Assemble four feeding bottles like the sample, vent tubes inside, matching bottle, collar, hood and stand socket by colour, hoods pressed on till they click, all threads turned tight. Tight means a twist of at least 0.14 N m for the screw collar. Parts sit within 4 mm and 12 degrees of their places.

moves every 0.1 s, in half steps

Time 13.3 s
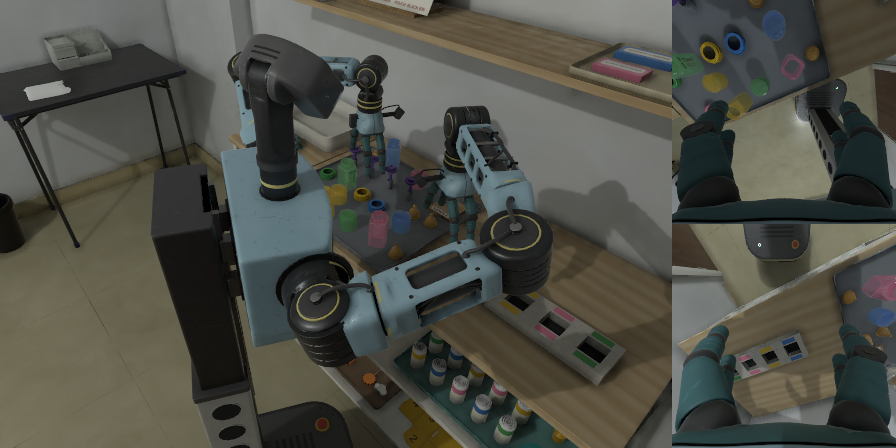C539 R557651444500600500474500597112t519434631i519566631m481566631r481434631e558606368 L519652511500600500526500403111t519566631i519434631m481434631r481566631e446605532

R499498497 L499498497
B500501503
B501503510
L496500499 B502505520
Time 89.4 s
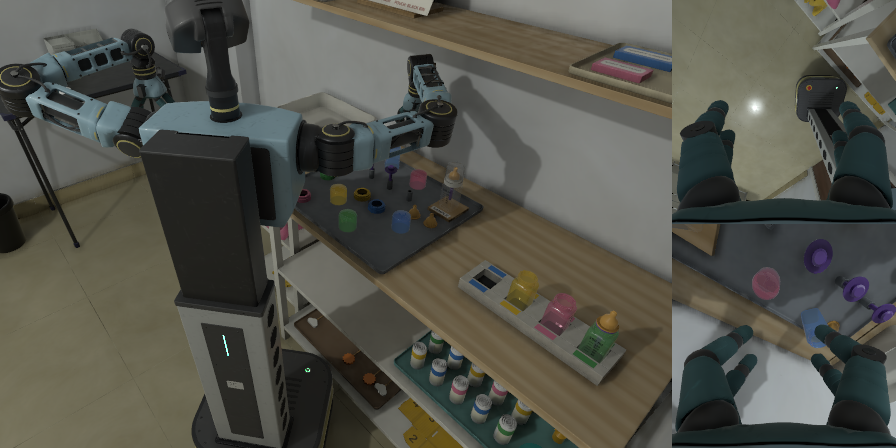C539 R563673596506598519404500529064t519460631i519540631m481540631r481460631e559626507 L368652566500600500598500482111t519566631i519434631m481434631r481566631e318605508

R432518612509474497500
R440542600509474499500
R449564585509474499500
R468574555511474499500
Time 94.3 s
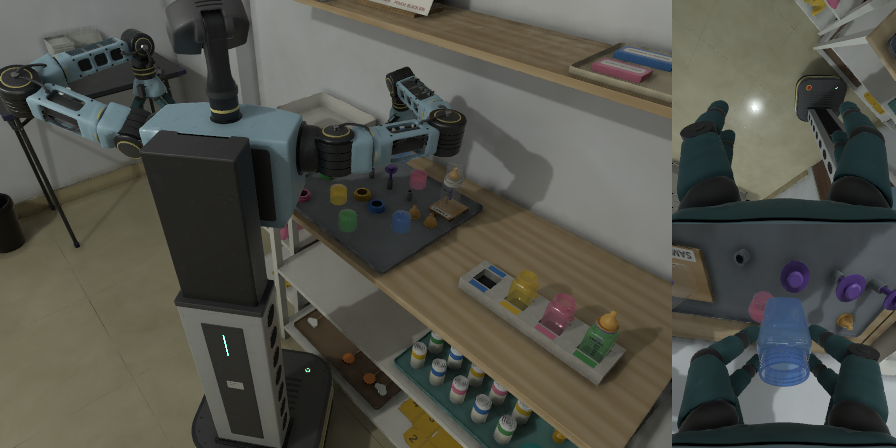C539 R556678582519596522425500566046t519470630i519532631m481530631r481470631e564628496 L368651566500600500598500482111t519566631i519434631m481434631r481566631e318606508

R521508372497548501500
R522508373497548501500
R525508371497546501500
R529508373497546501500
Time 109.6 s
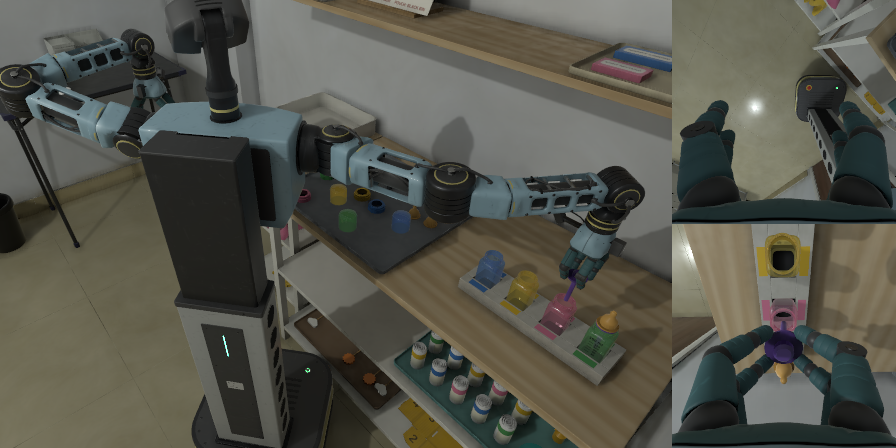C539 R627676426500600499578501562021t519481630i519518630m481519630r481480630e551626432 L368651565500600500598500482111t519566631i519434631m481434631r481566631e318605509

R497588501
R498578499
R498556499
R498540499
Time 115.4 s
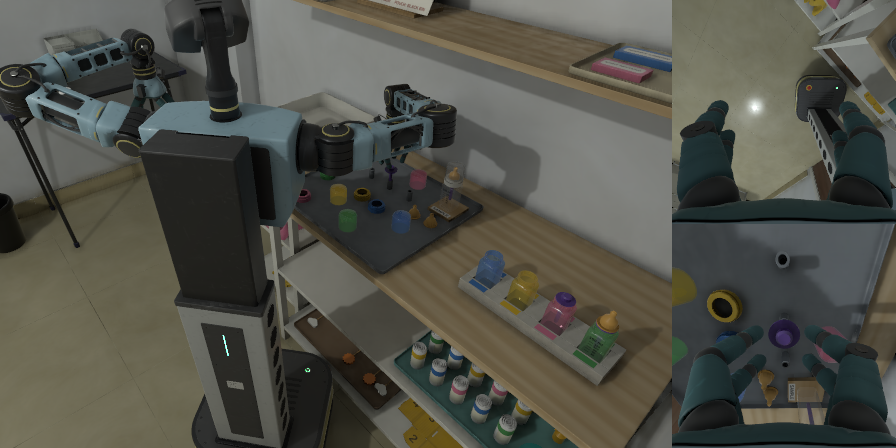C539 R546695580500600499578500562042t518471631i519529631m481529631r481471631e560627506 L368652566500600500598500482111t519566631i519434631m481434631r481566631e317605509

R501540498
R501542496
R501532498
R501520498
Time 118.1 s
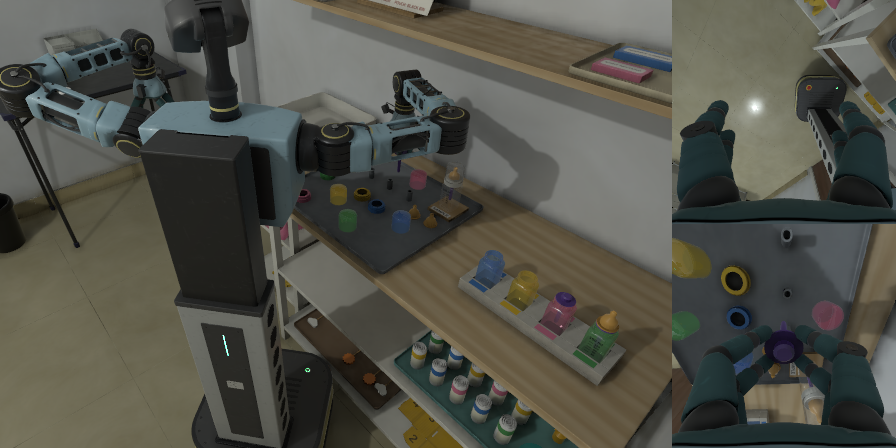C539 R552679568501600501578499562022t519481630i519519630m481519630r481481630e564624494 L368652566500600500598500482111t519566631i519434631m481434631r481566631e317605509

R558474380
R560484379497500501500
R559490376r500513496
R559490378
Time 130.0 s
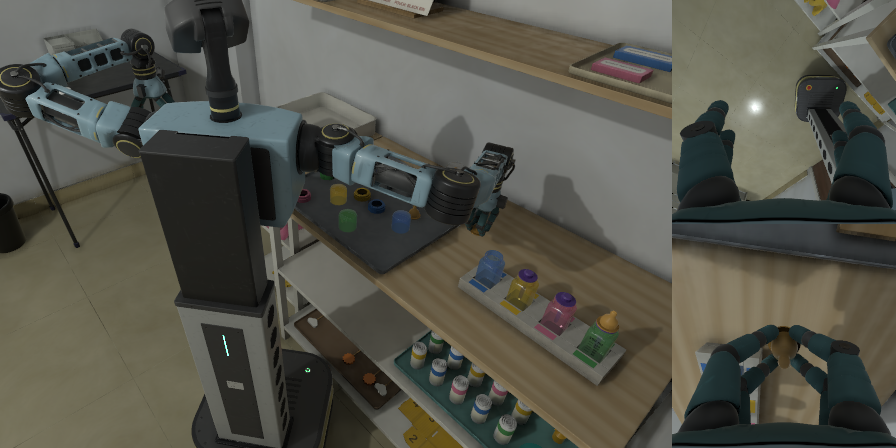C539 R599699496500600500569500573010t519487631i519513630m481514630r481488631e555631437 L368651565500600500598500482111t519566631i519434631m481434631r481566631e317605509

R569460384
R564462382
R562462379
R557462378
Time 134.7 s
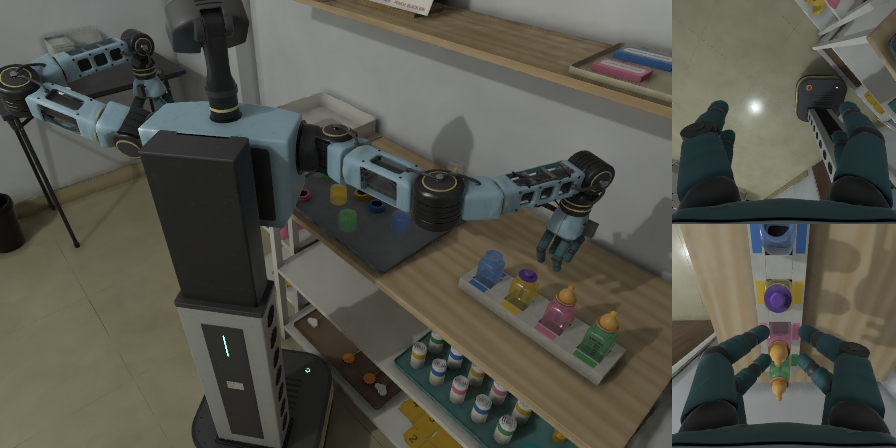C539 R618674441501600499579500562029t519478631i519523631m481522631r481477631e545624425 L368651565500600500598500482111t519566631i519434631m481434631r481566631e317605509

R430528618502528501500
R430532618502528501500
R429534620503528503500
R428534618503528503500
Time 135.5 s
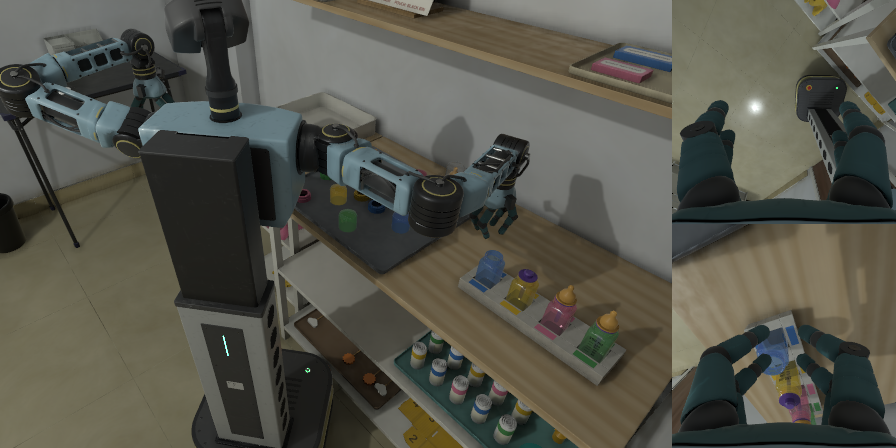C539 R595685481501600499595500532029t519478631i519523631m481522631r481477631e544627424 L368651565500600500598500482111t519566631i519434631m481434631r481566631e317605509

R430532618502528501500
R430532618502528501500
R430532618502528501500
R428534618502528501500e550510567
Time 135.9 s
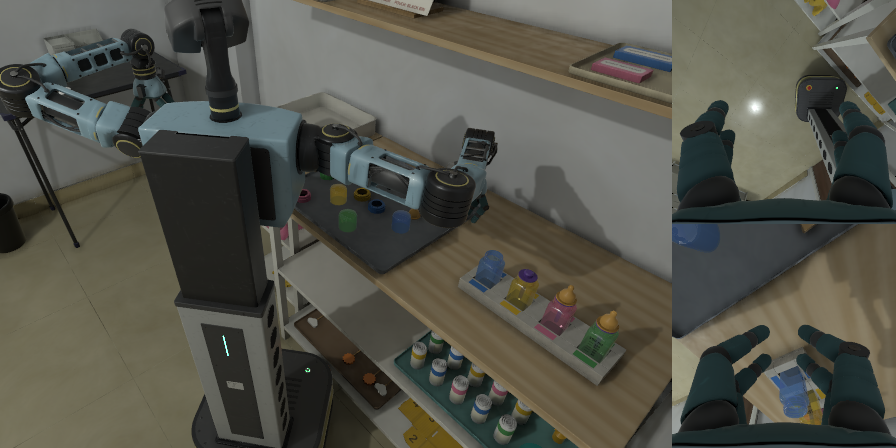C539 R584691501501600499599499516029t519478631i519523631m481522631r481477631e551628431 L368651565500600500598500482111t519566631i519434631m481434631r481566631e317605509

R428534618504528501500
R430532618502528501500
R431532616502528501500
R431534616502528501500
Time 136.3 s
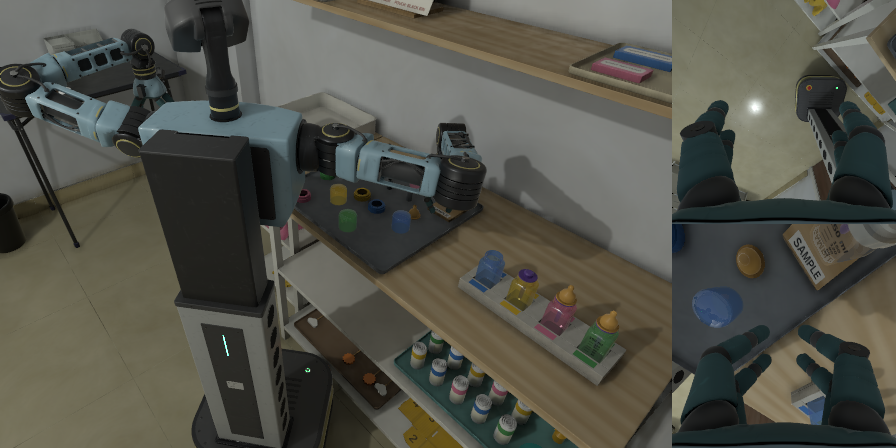C539 R572697522501600499600499500029t519478631i519523631m481522631r481477631e560628446 L368652565500600500598500482111t519566631i519434631m481434631r481566631e317605509

R432536612502528501500
R436538605502528501500
R448536582502528501500
R462532557502526501500
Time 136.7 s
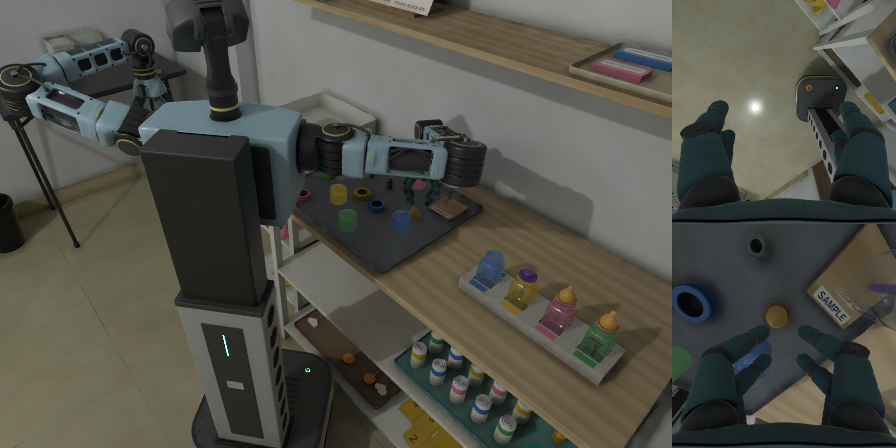C539 R563703539500600499599500483029t519478631i519523631m481522631r481477631e566628464 L368652566500600500598500482111t519566631i519434631m481434631r481566631e317605509

R480522529502518501500
hold
hold
R499500497503502499500
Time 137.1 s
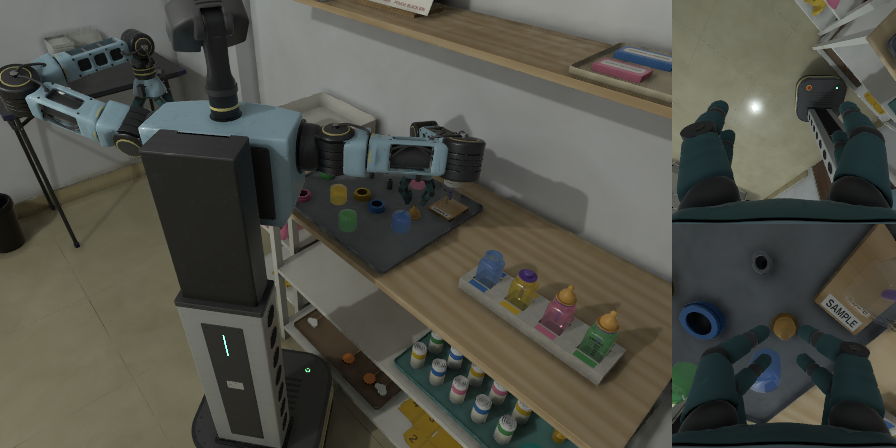C539 R561706541500600499597500477029t519478631i519523631m481522631r481477631e566628469 L368651565500600500598500482111t519566631i519434631m481434631r481566631e317605509

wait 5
R501498498
hold
hold
R501510498
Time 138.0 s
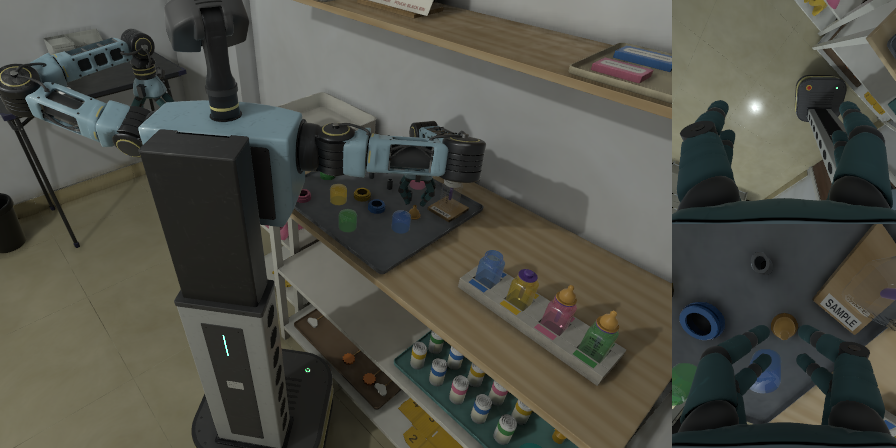C539 R561706541500600500597500477029t519478631i519523631m481522631r481477631e566628468 L368652566500600500598500482111t519566631i519434631m481434631r481566631e317605509

R501524498
R499544496
R499556497
R499554497
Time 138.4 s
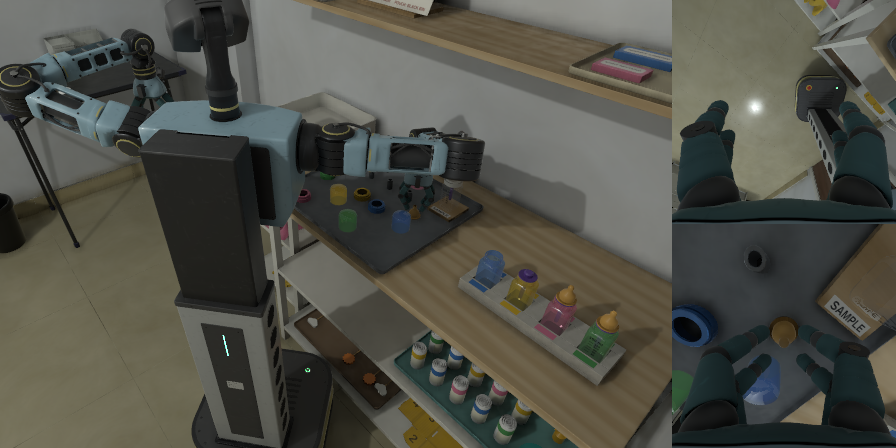C539 R561712541500600500597500477029t519478631i519523631m481522631r481477631e566629470 L368652566500600500598500482111t519566631i519434631m481434631r481566631e317605509

R501546498
R501530498
R499516497
R499506497
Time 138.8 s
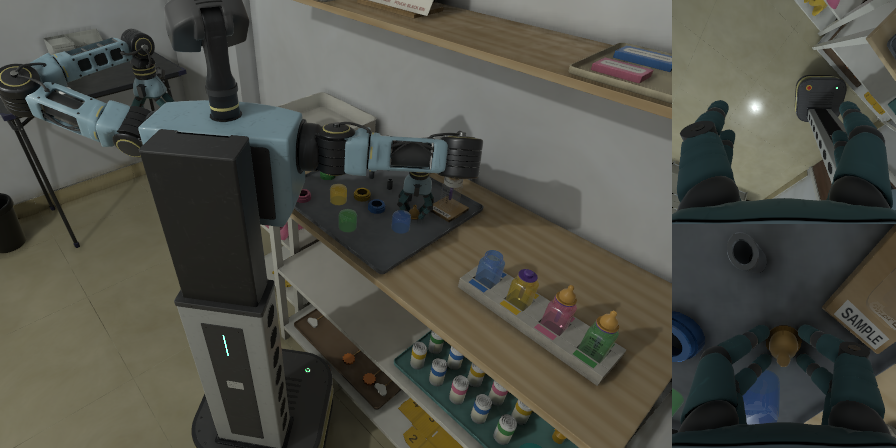C539 R561718541500600500597500477029t519478631i519523631m481522631r481477631e567630473 L368652566500600500598500482111t519566631i519434631m481434631r481566631e317605509

hold
hold
Rt500504500i500495500m500495500r500505500
hold
Rt500504500i500495500m500495500r500505500
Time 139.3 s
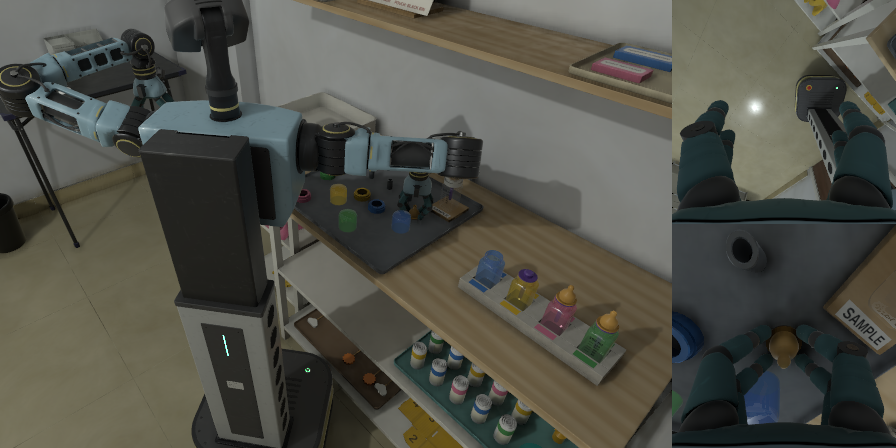C539 R561719541500600500597500477023t519480631i519520631m481519631r481480631e567630473 L368652566500600500598500482111t519566631i519434631m481434631r481566631e317605509

Rt500504500i500495500m500495500r500505500
Rt500504500i500495500m500495500r500505500
Rt500501500i500499500m500499500r500501500
Rt500503499i500494498m500494498r500506498
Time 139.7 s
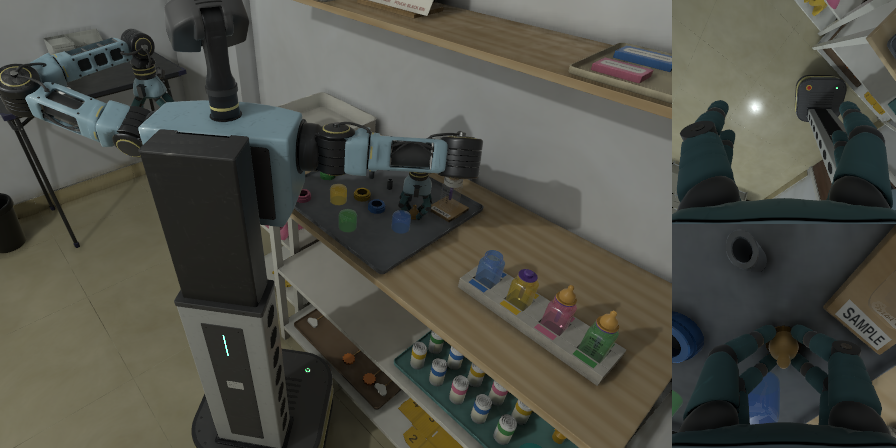C539 R561719541500600500597500477015t519484631i519515631m481515631r481485631e567630473 L368652566500600500598500482111t519566631i519434631m481434631r481566631e317605509

Rt500505498i500491497m500491497r500509497
hold
hold
R499478497
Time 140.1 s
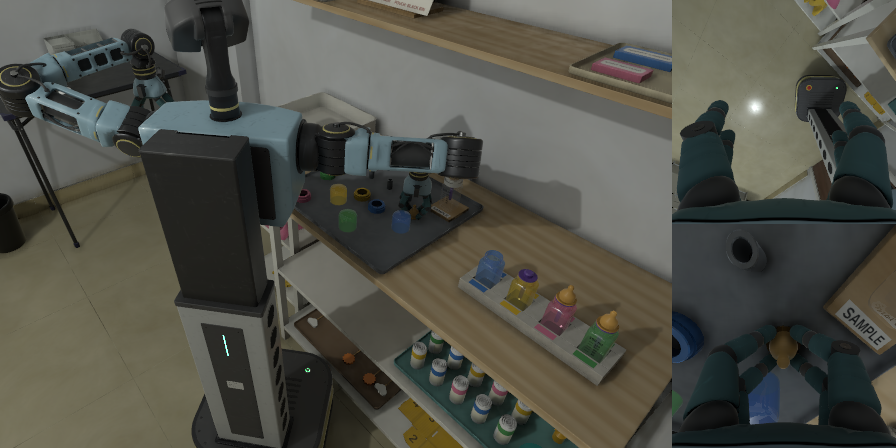C539 R561719541500600500597500477013t519485630i519514631m481514631r481485631e567630473 L368652566500600500598500482111t519566631i519434631m481434631r481566631e317605509

R502456494
R507424483
R517406466
R531406438e484496413
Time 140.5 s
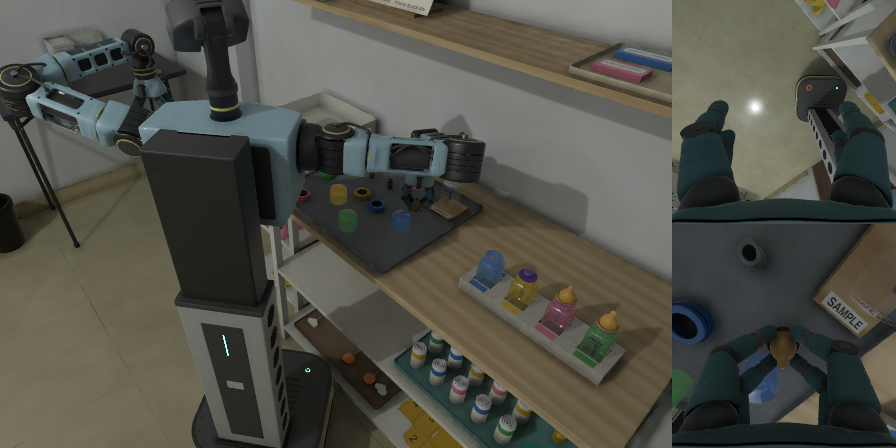C539 R562708539501600500597500477011t519485630i519513631m481513631r481486631e566628466 L368652566500600500598500482111t519566631i519434631m481434631r481566631e317605509

R544418416e476502398
R554438398e468508393
R560454387e460506397
R561466383e453502399
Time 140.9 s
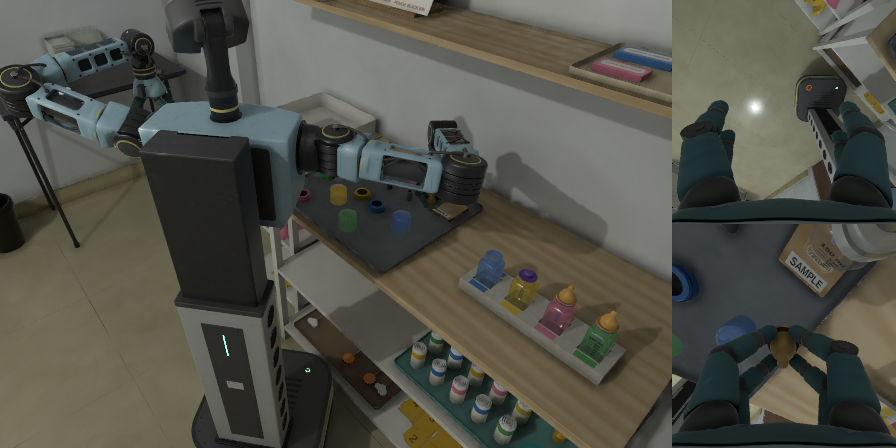C539 R571696523501600501597500476010t519486630i519512630m481513631r481486631e561629448 L368651565500600500598500482111t519566631i519434631m481434631r481566631e317606509

R562470379e449502410
R562472379e446500415
R562472379e444504425
R562472379
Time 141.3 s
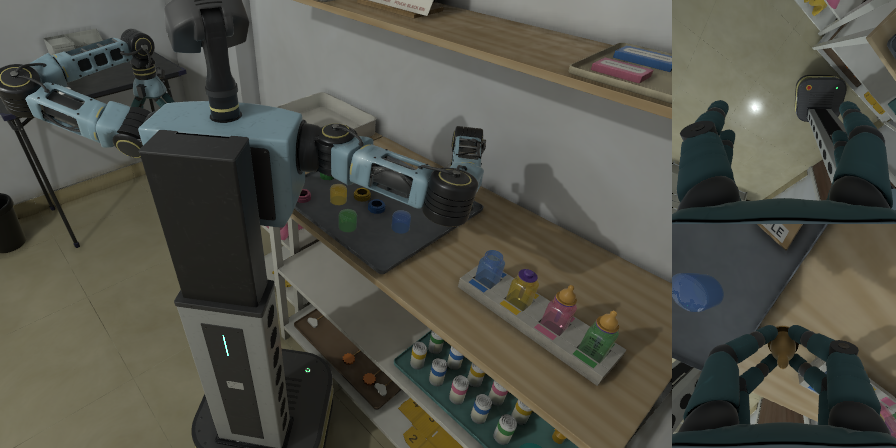C539 R580692506500600501597500477010t519486630i519512630m481512631r481487631e552629432 L368651565500600500598500482111t519566631i519434631m481434631r481566631e317605509

R562472379
R564474380
R564474380
R564472382e468494471
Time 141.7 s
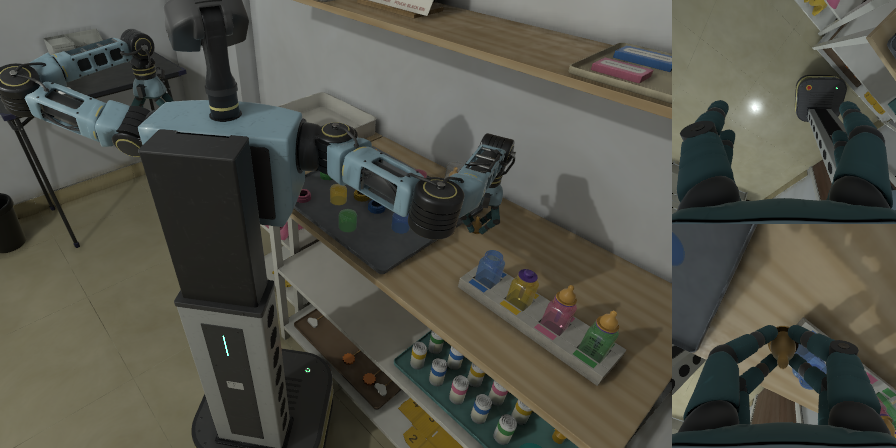C539 R592687483500600501597500477010t519486630i519512630m481512631r481487631e543628424 L368652565500600500598500482111t519566631i519434631m481434631r481566631e317605509

R562472379e470500476
R562472381
R562472381
R561478383
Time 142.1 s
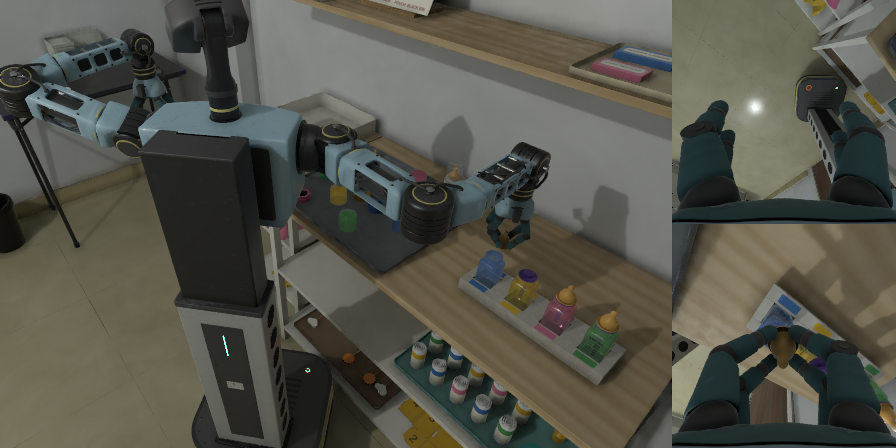C539 R603682462500600501597500477010t519486630i519512630m481512631r481487631e539628420 L368651565500600500598500482111t519566631i519434631m481434631r481566631e317605509

R559482391
R547494412498500499500
R533502437
R517506466
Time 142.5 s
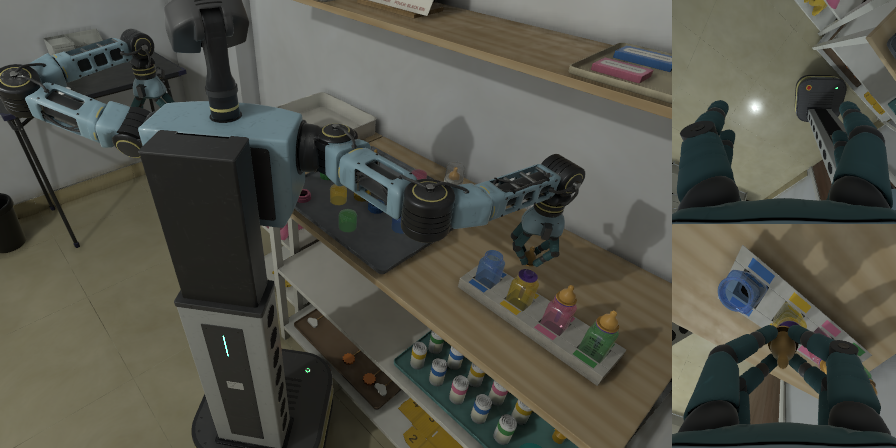C539 R611680446500600501597501477010t519486630i519512630m481512631r481487631e539627421 L368651565500600500598500482111t519566631i519434631m481434631r481566631e317605509

R509504486
hold
R500500500
hold
hold
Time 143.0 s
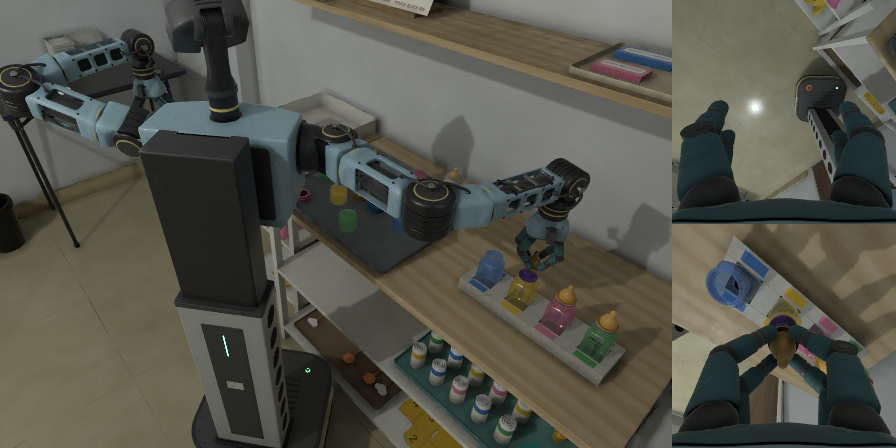C539 R612681444500600500597500477010t519486630i519512630m481512631r481487631e540627421 L368651565500600500598500482111t519566631i519434631m481434631r481566631e317605509

hold
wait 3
R497512501
R497524503
R499536504
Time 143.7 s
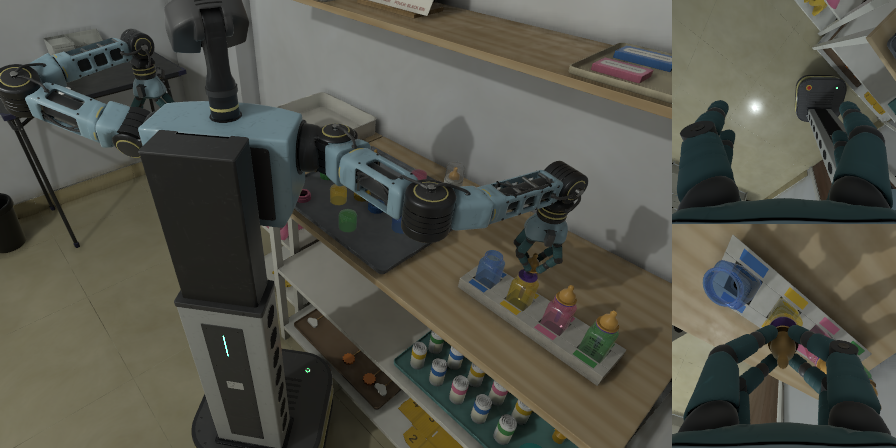C539 R612683445500600500597500477010t519486630i519512630m481512631r481487631e540627421 L368651565500600500598500482111t519566631i519434631m481434631r481566631e317605509

R499538502
R500534500
R498528499
R498518499
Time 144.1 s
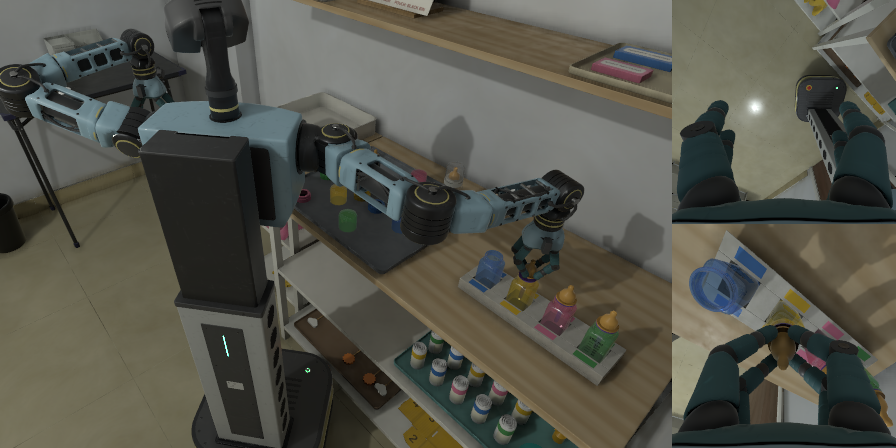C539 R612688445500600500597500477010t519486630i519512630m481512631r481487631e540629421 L368651565500600500598500482111t519566631i519434631m481434631r481566631e317605509

hold
hold
hold
hold
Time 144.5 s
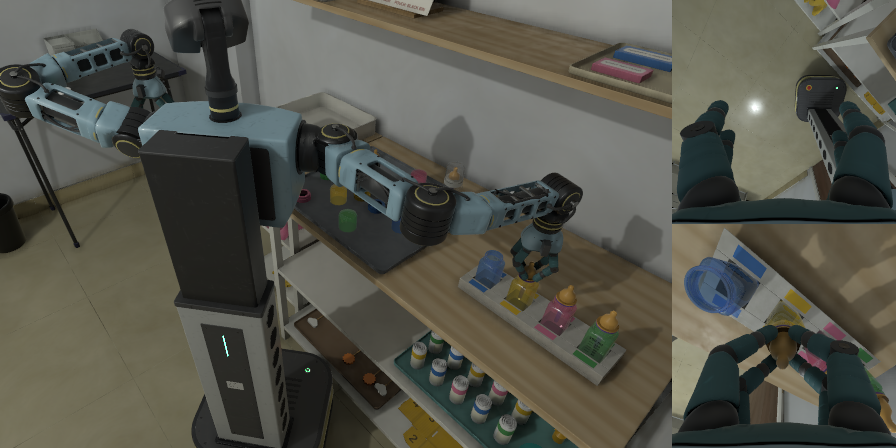C539 R612690445500600500597500477010t519486630i519512630m481513631r481488630e540629421 L368651565500600500598500482111t519566631i519434631m481434631r481566631e317605509

hold
hold
Rt500502499i500496498m500495498r500505498
Rt500498500i500501499m500501499r500499499
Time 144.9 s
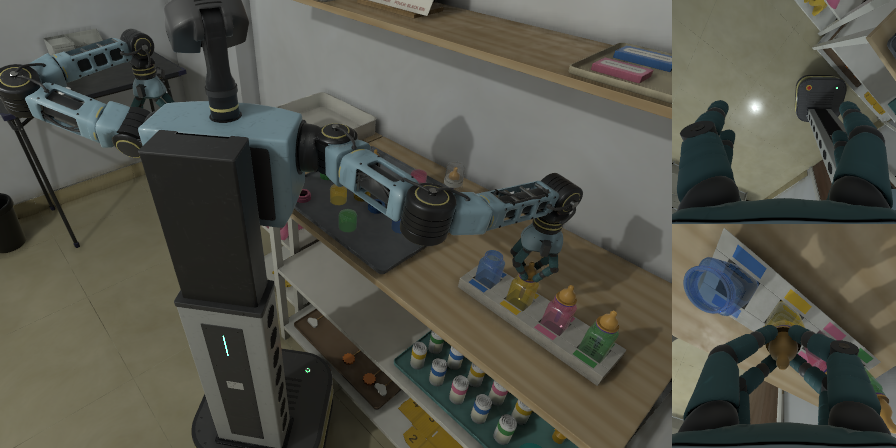C539 R612690445500600500597500477010t519486630i519512630m481513631r481487630e540629421 L368651565500600500598500482111t519566631i519434631m481434631r481566631e317605509

Rt500493501i500508500m500508500r500492500
Rt499492501i500510501m500510501r500490501
Rt499492501i500510501m500510501r500490501
Rt499494501i500505501m500505501r500492501
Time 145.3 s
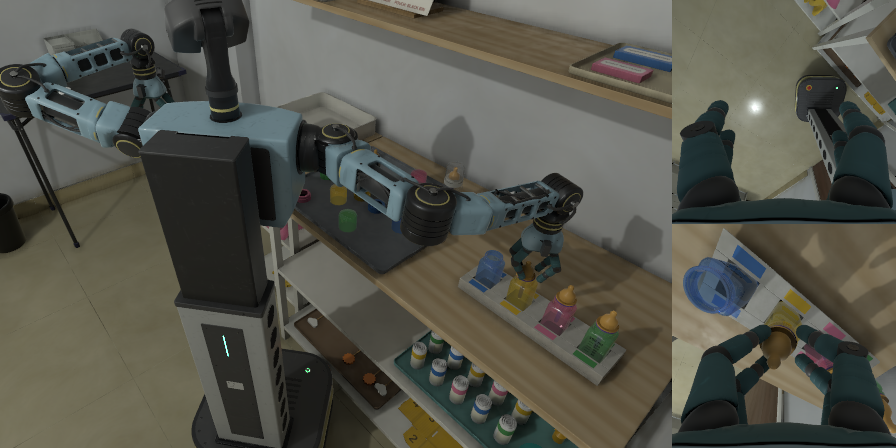C539 R612690445500600500597500477027t519478631i519522631m481521631r481480631e540629421 L368651565500600500598500482111t519566631i519434631m481434631r481566631e317605509

Rt499495501m500502500r500493501
hold
R498488499
R500468500t499499500
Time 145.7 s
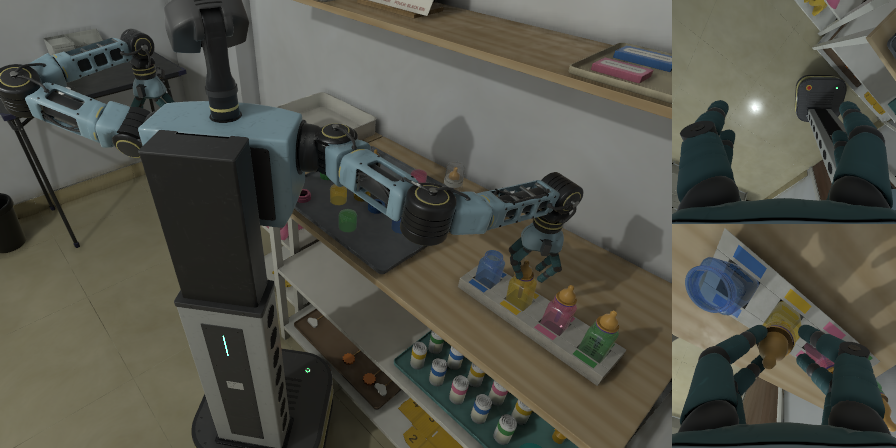C539 R612689445500600500597500477032t519475631i519523631m481522631r481475631e540629421 L368651565500600500598500482111t519566631i519434631m481434631r481566631e317605509

R496438505500496500500t499486500i500513500m500513500r500484500
R489410513500488500500t499483499m500514500r500482499e499480496
R473408538500478500500t499484499r500483498
R452432569500470500500t500491499r500489498
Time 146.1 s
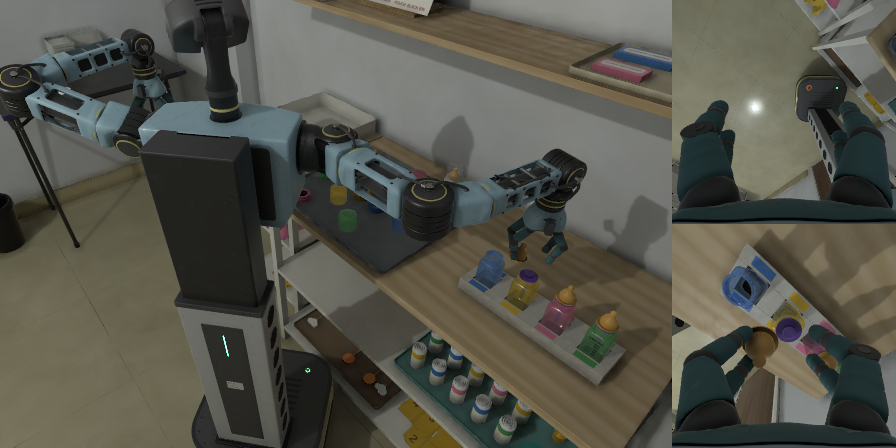C539 R610675448500600500599500484060t518459631i519534631m481535631r481457631e539626420 L368651565500600500598500482111t519566631i519434631m481434631r481566631e317605509

R436466595500464500500t500496499r500495499
R427494609499460502500t500502500i500495499m500495499r500504500
R423512614499460502500t500509500i500489499m500489499r500513501
R421522613501458503500r500513501
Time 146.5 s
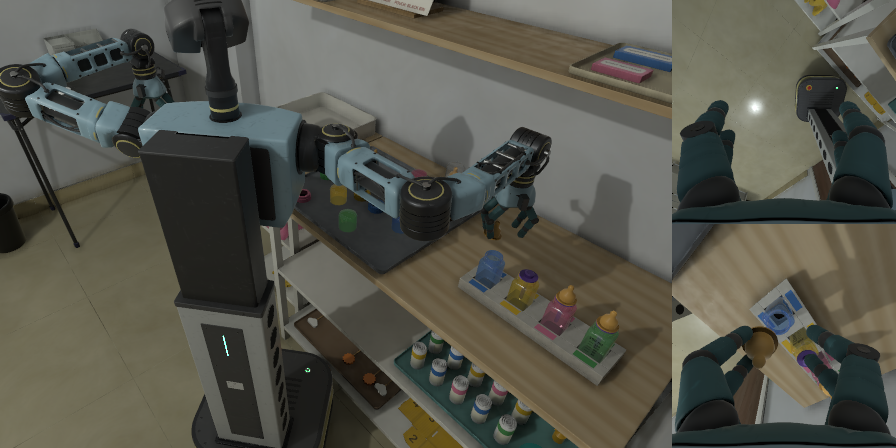C539 R598674466501600499600499507051t518462631i519529631m481530630r481461631e538625420 L368651565500600500598500482111t519566631i519434631m481434631r481566631e317605509

R419524613501460503500t500507500i500492499m500492499r500511500
R418526610501460503500t500506500i500494499m500494499r500508499e521510513
R416526609502460501500i500497500m500497500r500505500e527510521
R414526609502458501500e532508525
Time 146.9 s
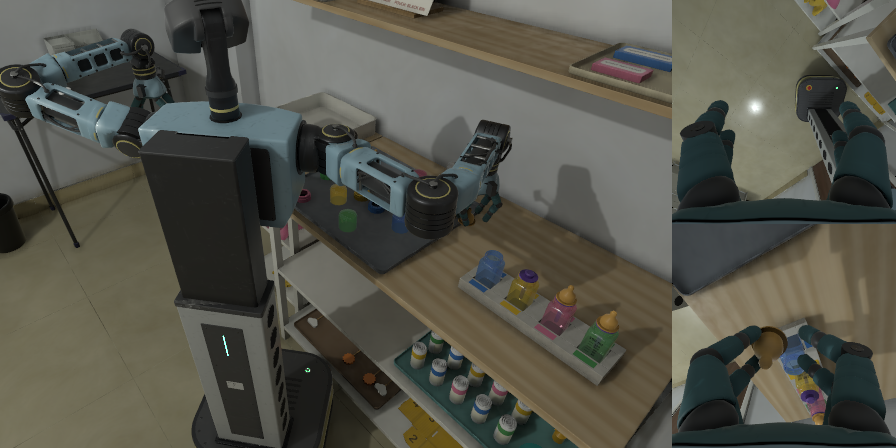C539 R584678485501600499595500530037t518469630i519523630m481523630r481469631e541626422 L368651565500600500598500482111t519566631i519434631m481434631r481566631e317606509

R411526606502458501500t500502500e538504531
R410524603501460503500t500501500e541506541
R407526600501460503500m500499501
R405526599501460503500
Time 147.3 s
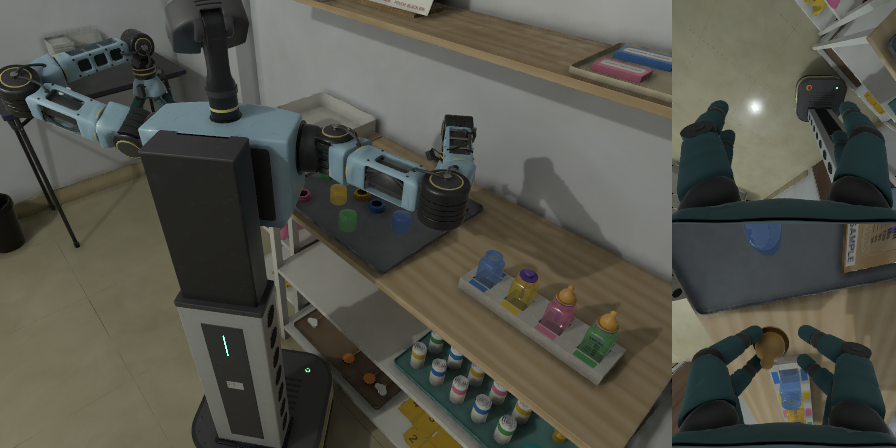C539 R569683503501600499585500552036t518470630i519522630m481523630r481470631e548627428 L368651565500600500598500482111t519566631i519434631m481434631r481566631e317606509

R401526596502458501500
R398526593502458501500
R394524592502458501500
R394526587501460503500
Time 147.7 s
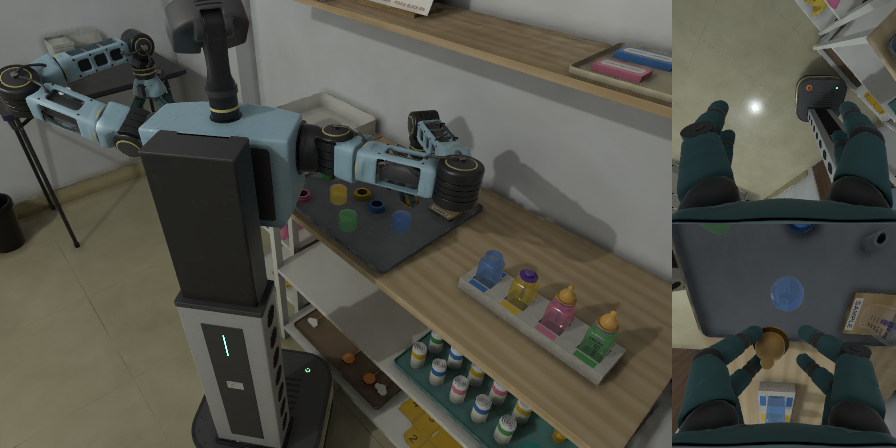C539 R552687519501600499570500571036t518470630i519522630m481522631r481471631e558626442 L368651565500600500598500482111t519566631i519434631m481434631r481566631e317606509

R391526584501460503500
R389526582501460503500
R386526579501458503500i500500501
R385524576503458503500
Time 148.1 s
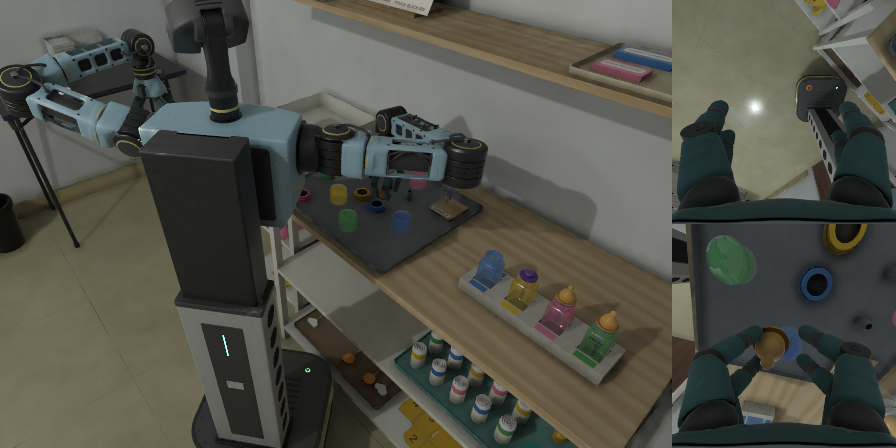C539 R534692534501600499552501586036t518470630i519523631m481522631r481471631e565627462 L368652566500600500598500482111t519566631i519434631m481434631r481566631e317606509

R382524571501460503500
R381524569502460501500e497510644
R378526565502460501500e481508649
R378524564502460501500
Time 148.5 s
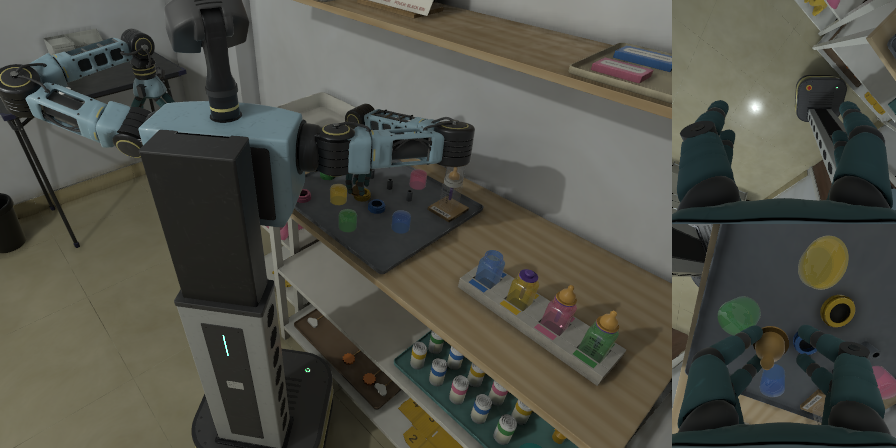C539 R514696546501600499530501595036t518470630i519523631m481522631r481471631e566629487 L368652566500600500598500482111t519566631i519434631m481434631r481566631e317606509

R377524561502458501500
R376524558501458503500
R376524558503458503500
R375526556501460503500
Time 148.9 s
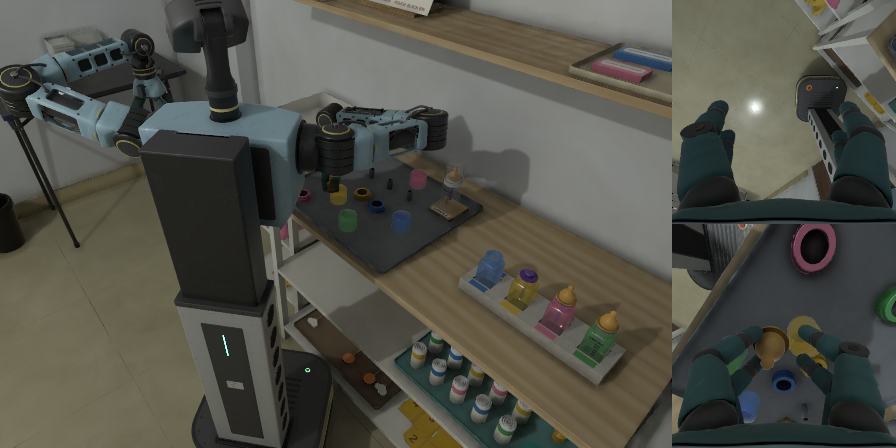C539 R493700556500600499506501600036t518470630i519523631m481522631r481471631e557632511 L368652566500600500598500482111t519566631i519434631m481434631r481566631e317606509

R377530555502460501500e410516609
R383538550502460501500
R400542541504460501500
R429546530503458503500
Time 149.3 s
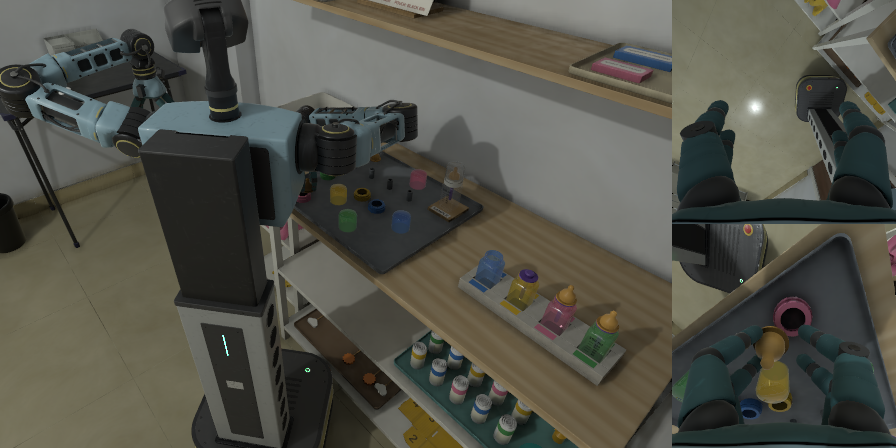C539 R474707565501600499483501599036t518470630i519523631m481522631r481471631e541636528 L367652566500600500598500482111t519566631i519434631m481434631r481566631e317606509

R460538514501466503500
R484524505501478503500
hold
hold
